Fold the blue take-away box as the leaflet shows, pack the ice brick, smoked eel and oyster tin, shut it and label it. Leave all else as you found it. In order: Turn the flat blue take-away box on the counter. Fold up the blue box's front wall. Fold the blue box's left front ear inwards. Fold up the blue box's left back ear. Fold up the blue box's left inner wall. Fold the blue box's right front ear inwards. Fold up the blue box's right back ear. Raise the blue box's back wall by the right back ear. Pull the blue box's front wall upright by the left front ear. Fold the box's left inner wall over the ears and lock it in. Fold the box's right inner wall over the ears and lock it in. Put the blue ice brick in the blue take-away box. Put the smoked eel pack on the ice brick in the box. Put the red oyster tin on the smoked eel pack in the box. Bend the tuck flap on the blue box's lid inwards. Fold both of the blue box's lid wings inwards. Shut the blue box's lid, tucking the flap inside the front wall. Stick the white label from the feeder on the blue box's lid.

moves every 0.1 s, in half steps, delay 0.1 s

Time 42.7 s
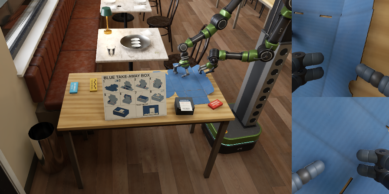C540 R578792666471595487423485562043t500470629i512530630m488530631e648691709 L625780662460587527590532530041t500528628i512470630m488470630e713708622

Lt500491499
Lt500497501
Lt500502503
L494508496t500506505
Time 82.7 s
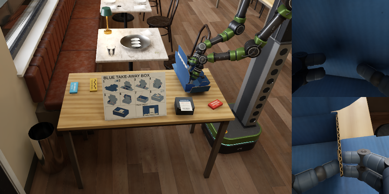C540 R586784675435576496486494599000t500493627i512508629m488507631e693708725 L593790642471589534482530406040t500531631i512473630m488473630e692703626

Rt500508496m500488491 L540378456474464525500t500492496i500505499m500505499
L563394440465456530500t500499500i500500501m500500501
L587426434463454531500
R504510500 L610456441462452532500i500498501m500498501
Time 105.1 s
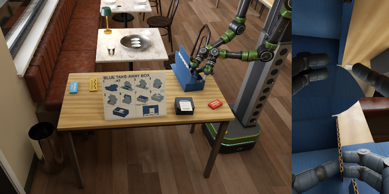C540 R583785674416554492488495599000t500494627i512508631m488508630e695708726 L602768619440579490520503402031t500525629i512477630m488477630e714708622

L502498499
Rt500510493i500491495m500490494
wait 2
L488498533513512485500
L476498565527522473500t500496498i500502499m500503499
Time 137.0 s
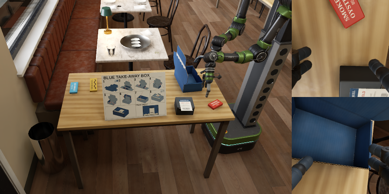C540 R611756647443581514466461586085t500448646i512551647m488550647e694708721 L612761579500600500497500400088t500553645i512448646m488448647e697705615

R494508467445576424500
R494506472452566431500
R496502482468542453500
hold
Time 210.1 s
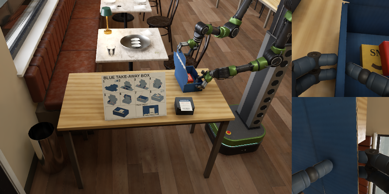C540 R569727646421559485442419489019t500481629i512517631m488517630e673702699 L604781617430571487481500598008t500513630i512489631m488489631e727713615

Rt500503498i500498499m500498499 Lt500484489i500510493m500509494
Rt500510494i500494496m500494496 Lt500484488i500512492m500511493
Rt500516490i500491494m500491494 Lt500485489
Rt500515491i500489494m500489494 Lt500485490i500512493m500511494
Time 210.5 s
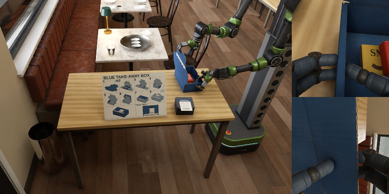C540 R569727646421559485442419489014t500484628i512514630m488515630e672702699 L604781617430571487481500598004t500511628i512489630m488489630e727713615

Rt500511494i500488494m500488494
Rt500508498i500488494m500488494
hold
Rt500506500i500488493m500488493
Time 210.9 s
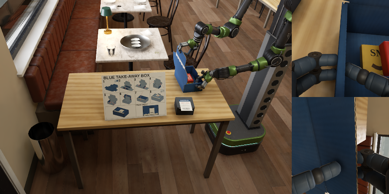C540 R569727646421559485442420489003t500492623i512512630m488512630e672702699 L604781617430571486481500598004t500510628i512489630m488490630e727713615

Ri500488492
hold
hold
R512502503496500515500 L503506501
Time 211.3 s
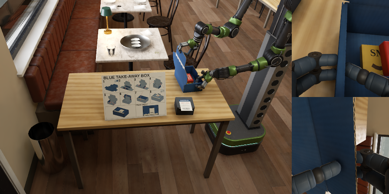C540 R569727646421560485441420489003t500492624i512512630m488512630e672702699 L604781617430571486481500598004t500510628i512489630m488490630e727713615

R527504506493500529500 L503512501
R543510509491500545500t500505500i500487491m500488491 L503512501
R551518511489500555500
R549532511488502562500
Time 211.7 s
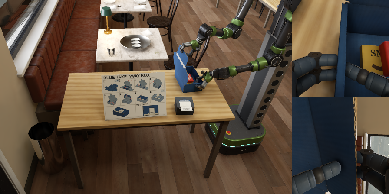C540 R573727647413546483455411492003t500492624i512512630m488512630e679706703 L603781617430570486481500598004t500510628i512489630m488489630e727713615

R546546510487500565500
R537560510487500565500t500503501m500487491
R526566508489500564500t500505500i500488493m500487493
R511570504489500559500t500506499m500489495
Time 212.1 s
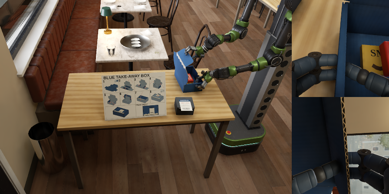C540 R580733648402511482489401498000t500493626i512508627m488508627e696712713 L603781617430570486481500598004t500510628i512489630m488490630e726713615

R498570501488498553500t500507498i500490495
R488564497491498543500t500509496i500490495
R481558495493496534500i500489494m500490494
R485540496496496521500t500510494
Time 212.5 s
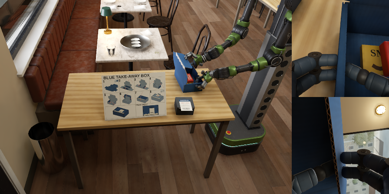C540 R579742648403481483519402503000t500491629i512508628m488508628e699712715 L603781617430570486481500598004t500510628i512489630m488489630e726713615

R493522499500498509500t500508495i500491495m500492495
R511494504502500490500t500504497i500497498m500497498
R523470507505502472500t500500499i500500499m500501500
R527452506509500457500t500498499i500502500m500502500
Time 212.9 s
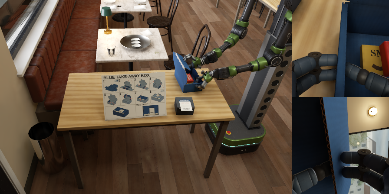C540 R578743648404477483523403504001t500490630i512509629m488508629e696712712 L603781617430570486481500598004t500510628i512489630m488489629e727713615

R521442504511498449500t500497499i500503500m500503500 Lt500488493i500510495m500510495
R518444501509496450500t500495500i500504500m500504500 L503504503t500495497i500504498m500504498
R518452501507498456500t500488500i500514501m500513501 L503498501t500501500i500499500m500499500
R514468498504498470500t500482500i500519501m500519501 L503496501t500502500i500498500m500498500
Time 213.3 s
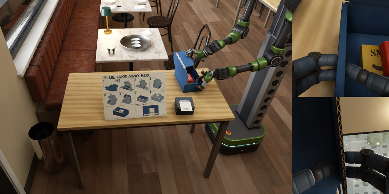C540 R582735649402504482496400499009t500487629i512512629m488512629e700713716 L603781617430570486481500598005t500511628i512489630m488489630e727713615

R515480500i500515501m500515501 Lt500503500i500497500m500497500
R547478508t500490500i500509501m500509501 L503496501500500500500t500504500i500496500m500496500
R584468518 Lt500512500i500489500m500489500
R582470519 Lt500518501i500484501m500484501
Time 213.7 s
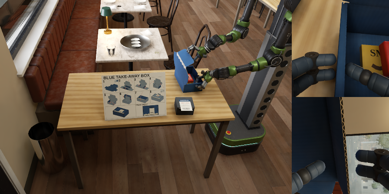C540 R586732649403514482486401498042t500470629i512529630m488529630e700713716 L603781617431571487481500598013t500515628i512485630m488485630e727713615

R552480514 Lt500514501
hold
R504498500
hold
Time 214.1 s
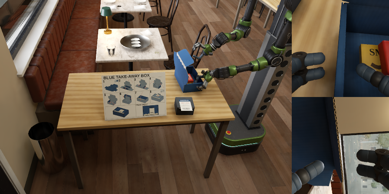C540 R595728651403514482486401498044t500469629i512530630m488529630e707713722 L604781618431571487481500598042t500530629i512471631m488471631e727713615

hold
R503498501
hold
R505498502 L503498503
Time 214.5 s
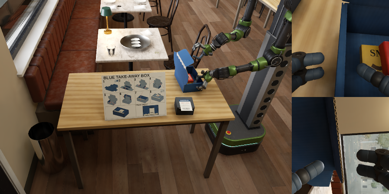C540 R594728651403514482486401498044t500469629i512530630m488529630e707713722 L604781617431571487481500598043t500531629i512470631m488470631e727713615

L503498503
hold
hold
hold
R476520541467494504500t500495505i500505505m500506505 L497458493500514504500t500506504i500495504m500494504
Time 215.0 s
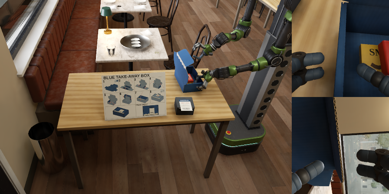C540 R595728651403514482486401498044t500469629i512530630m488529630e707713722 L604781618431571487481500598043t500531629i512470631m488470631e727713615

R454540579436488504500 L493420484500526509500
R445546605422486492500i500504503m500505503 L485402471500538515500
R449536603427482482500 L482412464501540517500i500498501
R453526593434478470500 L477424458501542517500
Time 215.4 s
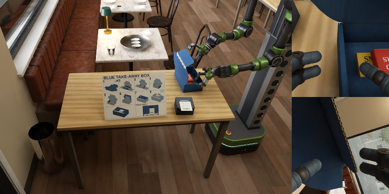C540 R588734662404509472483405527054t500464634i512535635m488535635e712713726 L602770615426567497496499600054t500536633i512466635m488465634e728713615

R454526584437474451500 L470424447502550519500
R452522580437470431500 L462414434505558522500
R452518575438470414500 L456406425509564525500
R456516574440474404500 L455402422510566524500
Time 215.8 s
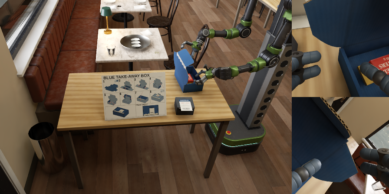C540 R580740676414522454453430553054t500464634i512535635m488535635e708713724 L597756607421558521525499597054t500536633i512465635m488465635e718712611

R459516570442480397500 L467424440508550518500
R462516569445486395500 L483452466505530511500
R474510551460492419500
R489502531477496453500
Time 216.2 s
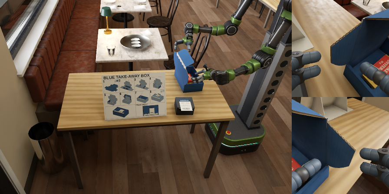C540 R573744687441545433422487561054t500464634i512535635m488535635e682710726 L591745598425549544550498587054t500536633i512465635m488465635e701707599

hold
hold
L504500498
hold
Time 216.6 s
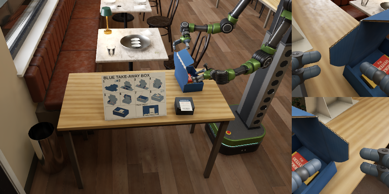C540 R573744689448548430421502561054t500464634i512535635m488535635e674706729 L591744598425548545550498586054t500536633i512465635m488465635e700707599

hold
R500500500
R500500500 L500500500
hold
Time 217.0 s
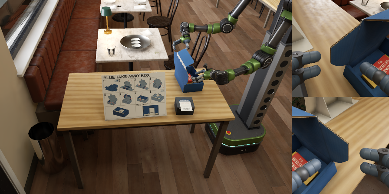C540 R573745689448548430421502561054t500464634i512535635m488535635e673706729 L591744598425548545550498586054t500536633i512465635m488465635e700707599

hold
hold
R491508484t500505496i500495496m500495496 L486508508t500495496i500505496m500505496
R481518471 L472518517
R473524459t500504496m500495497 L459524522t500495497m500505497
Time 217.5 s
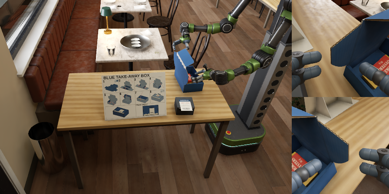C540 R572745688447548430421502561049t500466632i512532633m488533633e673706728 L590745598425548545550498586049t500534631i512468633m488467633e699706599

R471526458t500503498i500497499m500496499 L456528524t500496499i500503499m500504499
R470528456t500504499i500496499m500495499 L454528525t500499500i500501500m500501500
R473526459t500504499i500497499m500497499 L458526525500502500500t500495498i500504499m500503499
R483518470t500503500i500497500m500498500 L473516518t500497500i500503500m500503500
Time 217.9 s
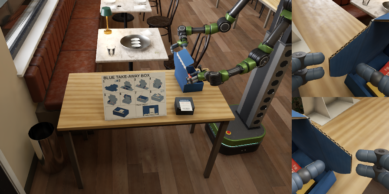C540 R566750681448548430421502561040t500471629i512528631m488528631e667703727 L582750602425548545550498586042t500530630i512471631m488471631e693704598

Rt500504498i500497499m500497499 L487506510t500496499i500503499m500503499
Rt500500501i500500501m500500501 Lt500500501i500501500m500502500
R503498501500498500500t500503500i500496500m500496500 L503498501t500497499i500503499m500503499
R503498501t500504501i500496500m500495500 Lt500497500i500503500m500503500
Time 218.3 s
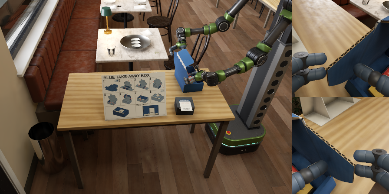C540 R565752678448548430421502561035t500474629i512526630m488526630e664702725 L579752604425548545551498586036t500527629i512474630m488474630e689702597

Ri500495500m500495500 Lt500496500i500505500m500505500
Rt500504500i500495500m500495500 Lt500496501i500504501
Rt500505500i500495500m500495500 Lt500496501i500505501m500504501
Rt500505500i500495500m500495500 Lt500496500i500505500m500504500
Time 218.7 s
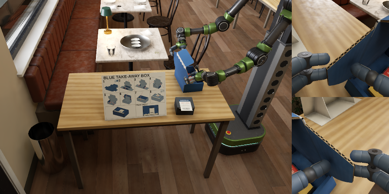C540 R565752678448548429420502560025t500479629i512521630m488520631e663701726 L579752604425548545551498586027t500522629i512478631m488478630e689701597

Rt500505500i500495500m500495500 Lt500495500i500505500m500505500
Rt500505500i500495500m500495500 Lt500495500i500505500m500505500
Rt500499500i500495500m500501500 Lt500495500i500505500m500505500
Ri500495500m500501500 Lt500495500i500505500m500505500
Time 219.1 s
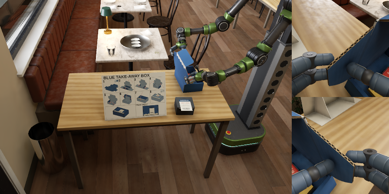C540 R565752678448548429420502560015t500483630i512515630m488516631e663701726 L579752604425548545551498586016t500516629i512484631m488483631e689701597

Ri500495500 Lt500500499i500505500m500499500
Ri500495500 Lt500501500i500505500
Ri500495500 Li500505500m500499499
Ri500495500 Li500505499
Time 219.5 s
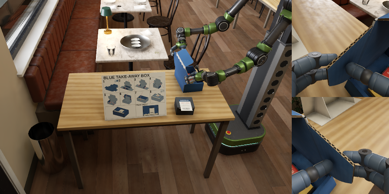C540 R565752678448548429420502560015t500481629i512509631m488517631e663701726 L579752604425548545551498586013t500516629i512490631m488483631e689701597

Rt500503499i500499499m500497499 Li500505500
Rt500510495i500495496m500492496 Lt500494497i500503498m500505498
Rt500505500i500498500m500495500 Lt500488492i500507495m500510495
Rt500501500i500499500m500499500 Lt500483488i500510492m500513493
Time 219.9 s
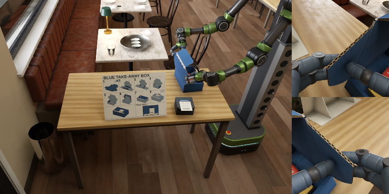C540 R565752678448548429420502560008t500485628i512506629m488514630e663701726 L579752604425548545551498586008t500514629i512494630m488484630e689701597

Rt500505497i500495497m500496498 Lt500487491m500511495
Rt500511492i500490493m500491494 Lt500489494i500511493m500510496
Rt500509494i500492495m500492496
Rm500494497 Lt500490495i500512492
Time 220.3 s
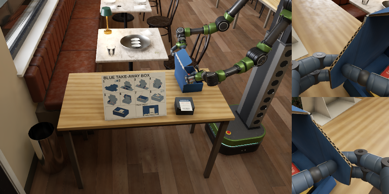C540 R565752678448548429420502560003t500487626i512504629m488511629e663701726 L579752604425548546551498586001t500510625i512495629m488489628e688701597

Rt500508495i500492495 Lt500489495
Rt500510494i500491494m500494496
Rm500493496
Rt500512493i500489493m500492496
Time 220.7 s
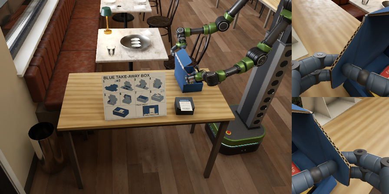C540 R565752678449548429420502560002t500488626i512504629m488510628e663701726 L579752604425548546552498586001t500510626i512495630m488489629e688701597

hold
Li500513491
R505498502500512500500m500493497 L504500500499488498500
R514500503503536501500i500489493 L512502503497464499500
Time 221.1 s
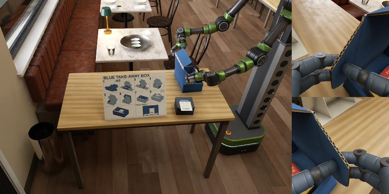C540 R565752678449548429420502560002t500488626i512503629m488509628e663701726 L579752604425548546551498586001t500510627i512495630m488489629e688701597

R527502501501560502500 L524504509498442501500
R539500500500570504500 L535502515500432504500
R546500495496570506500 L540502522501432508500i500513489m500509495
R547500488495566509500 L537502530501434513500
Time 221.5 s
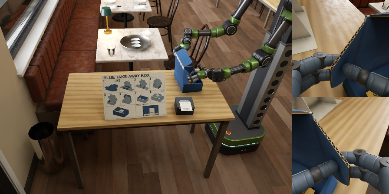C540 R568752678430548448441501580002t500488626i512503629m488510629e679708724 L583752605415548522525499597001t500510627i512496630m488489630e702708605

R543500479494556511500t500513493i500488492m500491495 L531500537499442513500
R544498470495538513500 L528500544499460513500
R547502462492518521500 L527502552498482520500
R553510457490502537500 L533510560495498537500t500489495i500513490m500507498
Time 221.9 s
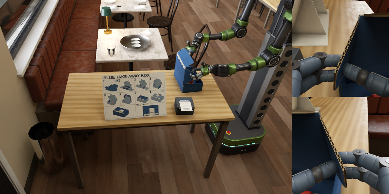C540 R575752675415542469466500594000t500490626i512503629m488507627e699713723 L587752611410543496496500600000t500509626i512496629m488492627e720713613

R560522463490494548500t500511494i500486491m500495498 L541522559490508548500
R563534479496490545500m500497500 L550534544487510545500i500516489m500503500
R559542496502492539500i500482489 L552544530483508536500t500489493i500519487
R552552504507494530500t500512491i500482490 L549552518483504525500i500519488
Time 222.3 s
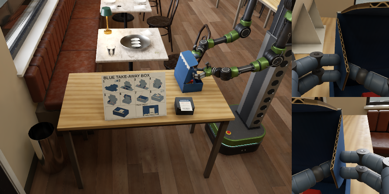C540 R583755670408520466465496593000t500489628i512508630m488505628e707713724 L594755618402520497498504600000t500510629i512491630m488494628e728713615

R546560506509500525500 L545560513482500519500
R540566507510502522500 L539566509483498516500t500487490i500518489
R531560506508504518500t500513490i500480487m500498499 L531560506484498514500
R520540502 L519540505489498509500
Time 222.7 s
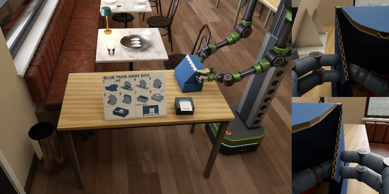C540 R590764672406507467467488594000t500490628i512508632m488506628e709713724 L601764619400508495496512599000t500509629i512490630m488494628e731713616

R513520499t500511492i500478485 Lt500488491i500520488m500502499
Ri500480487m500497499
R505502498503498501500 Lt500489492i500522486
Ri500479486m500498499
